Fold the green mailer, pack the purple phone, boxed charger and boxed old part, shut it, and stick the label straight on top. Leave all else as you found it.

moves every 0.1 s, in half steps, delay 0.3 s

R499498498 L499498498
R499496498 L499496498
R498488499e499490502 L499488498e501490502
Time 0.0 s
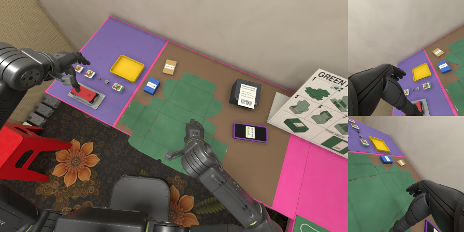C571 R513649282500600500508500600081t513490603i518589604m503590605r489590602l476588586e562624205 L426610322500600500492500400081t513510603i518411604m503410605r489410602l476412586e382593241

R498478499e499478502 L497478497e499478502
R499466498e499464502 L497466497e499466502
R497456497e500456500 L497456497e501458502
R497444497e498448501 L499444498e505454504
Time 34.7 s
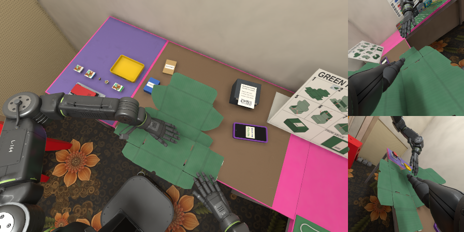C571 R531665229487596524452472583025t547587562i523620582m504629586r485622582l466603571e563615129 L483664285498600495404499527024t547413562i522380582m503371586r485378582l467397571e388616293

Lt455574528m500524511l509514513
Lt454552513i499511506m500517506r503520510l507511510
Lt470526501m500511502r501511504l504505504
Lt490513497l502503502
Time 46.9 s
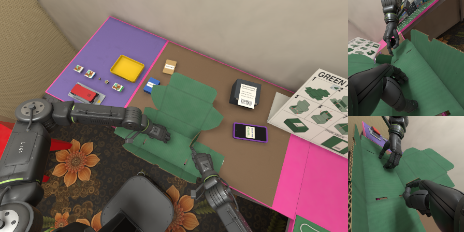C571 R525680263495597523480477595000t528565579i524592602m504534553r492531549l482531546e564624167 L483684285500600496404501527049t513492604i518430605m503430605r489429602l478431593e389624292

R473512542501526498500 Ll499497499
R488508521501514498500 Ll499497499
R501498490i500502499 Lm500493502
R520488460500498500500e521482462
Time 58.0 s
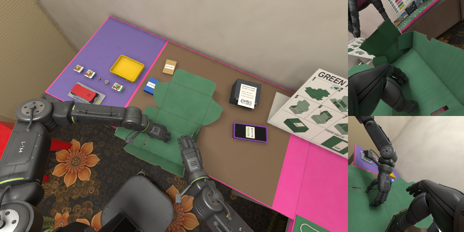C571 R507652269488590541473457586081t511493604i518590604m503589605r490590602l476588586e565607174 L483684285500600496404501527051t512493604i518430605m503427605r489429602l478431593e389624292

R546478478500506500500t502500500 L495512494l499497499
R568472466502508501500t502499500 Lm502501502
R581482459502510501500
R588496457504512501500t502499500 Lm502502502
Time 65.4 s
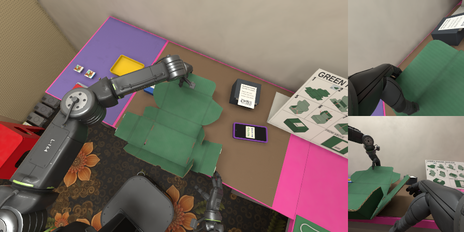C571 R532674242469564570562458566081t513490603i518590604m503589605r490590602l476588586e554638127 L512654347497600496449495414057t512496604i518426606m503426605r489425602l477424591e433608294

L492472485t500495500i500504500m500505500r500505500l500505500
L492466483t500495500i500505500m500505500r500505500l500506500
L492464479500498500500m500505500r500505500l500505500
L491464474t500496500i500505500m500505500r500505500l500505500
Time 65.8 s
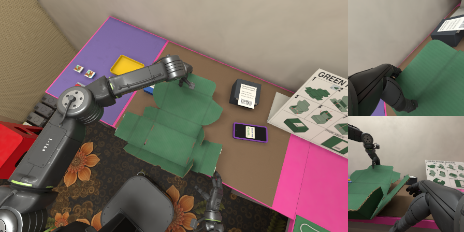C571 R532674242469564570562458566081t513490603i518590604m503589605r490590602l476588586e554638127 L511652345497600496449495414047t512490604i518430606m503431605r489431602l477429591e431607294

L491462474498496499500t500496500i500505500m500505500r500505500l500505500
L489464474496494501500t500496500i500506500m500505500r500505500l500505500
L489464472495494503500t500496500i500506500m500505500r500505500l500505500e496472501
L488466469493494504500t500496500i500506500m500505500r500505500l500505500e496464501
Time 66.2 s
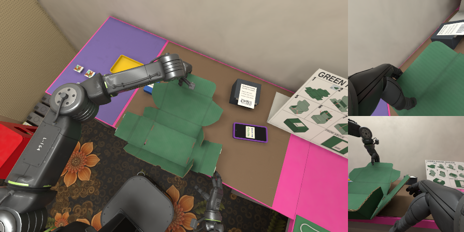C571 R532674242469564570562458566081t513490603i518590604m503589605r490590602l476588586e554638127 L510646342497600496450495413038t513486604i518435606m504436605r489436602l477435592e428605295

L488466469493494504500t500496500i500506500m500505500r500505500l500505500e496458499
L488468469493496504500t500496500i500506500m500505500r500505500l500505500e497456497
L486470469493496504500t500496500i500506500m500505500r500505500l500505500e497458497
L487470467493494504500t500495500i500506500m500505500r500505500l500505500e495462496
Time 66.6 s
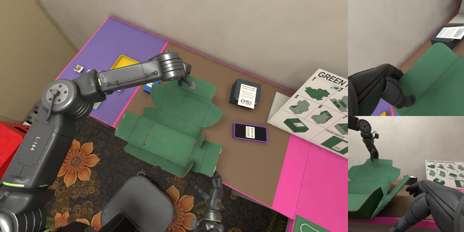C571 R532674242469564570562458566081t513490603i518590604m503589605r490590602l476588586e554637127 L508639336496600493454492412025t513481604i517443606m504443605r489443602l477443592e426600296

L487472467491494504500t500495500i500506500m500505500r500505500l500505500e493464496
L485474466491494504500t500495500i500506500m500505500r500505500l500505500e495462494
L485474466491496504500t500495500i500507500m500505500r500505500l500505500e496458493
L485476465493496504500t500495500i500506499m500505500r500505500l500505500e494460492
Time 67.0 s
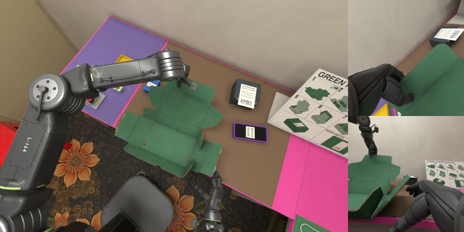C571 R532674242469564570562458566081t513490603i518590604m503589605r490590602l476588586e554638127 L506634331494599488457487411013t513476605i518450606m504449605r489449602l477449592e424592295

L484478462493494504500t500495500m500505500r500505500e492462491
L483480460498494501500t500495500e486462492
L481480457502496499500t500495498i500504499m500501499r500506500l501505500e480458490
L478480452509498496500t501489496i499506498m500501498r500502499e472456490
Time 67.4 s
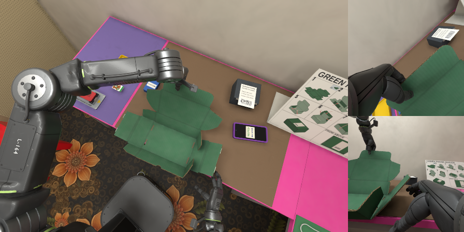C571 R532674242469564570562458566081t513490603i518590604m503589605r490590602l476588586e554638127 L504630324493598483460481410002t513470605i518457606m504455606r489455602l476454592e423585294

L478482448514500494500t502484493i499509496m500503497r501504498l501503500e468454487
L476484445517500492500i499508497r501504498e467452484
L476486445517500492500t502484494i499509496m500503499r501502499l500501499e472452482
L478490448516500494500e478456481
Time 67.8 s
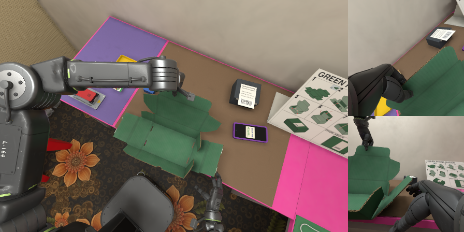C571 R532674242469564570562458566081t513490603i518590604m503589605r490590602l476588586e554638127 L501627318494599484462483409000t513470605i518458605m504457605r489458603l476458592e418577293

L480492453516500494500i500510496e484466485
L484494462512500495500e489478488
L487496471509500496500
L490498483
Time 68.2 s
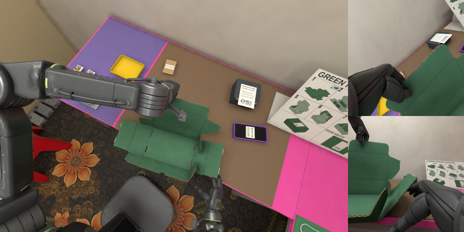C571 R532674242469564570562458566081t513490603i518590604m503589605r490590602l476588586e554638127 L497624307499600497462497408000t513468604i516457605m503458604r490459602l476459592e413568289

hold
hold
L498500499
hold
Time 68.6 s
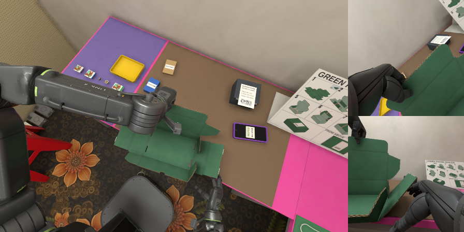C571 R532674242469564570562458566081t513490603i518590604m503589605r490590602l476588586e554638127 L495624303501600503462503408000t514469604i519458606m503458604r490459602l476459591e410565288

hold
Lt500485495r500501499l501500500
L497500495
L497502489
L494504484
L495506482
L493506481
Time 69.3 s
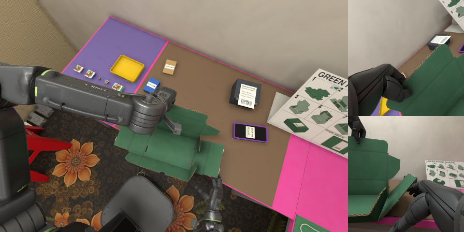C571 R532674242469564570562458566081t513490603i518590604m503589605r490590602l476588586e554638127 L495624302501600502462503408000t514468605i519457606m503458605r490459602l477459592e410565288

L495506482
L494506484i497511495r499500500
hold
hold
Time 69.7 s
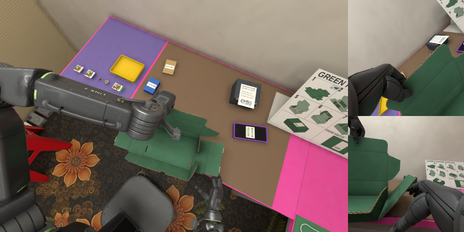C571 R532674242469564570562458566081t513490603i518590604m503589605r490590602l476588586e554638127 L494625299501600503462503408000t514468605i519457606m503458604r490459602l477459591e410565288

Li501510496r501501500
hold
hold
R496488507509502498500 L497506497e503494497
R492478514518504495500 L497504495e504488493
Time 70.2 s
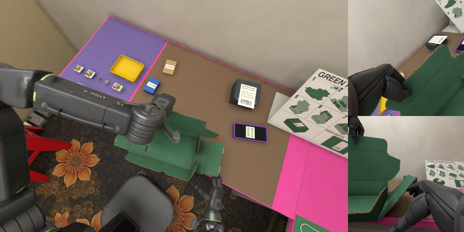C571 R532674242469564570562458566081t513490603i518590604m503589605r490590602l476588586e554638127 L494625298501600503462503408000t512468604i515457605m503458604r489458602l477459591e411565287

R477478516522500490500 L496504493e505484491
R462482516521496485500 L496504493e505486491
R452488513520490481500 L496504493e504490493
R449490512518488480500 L496502493
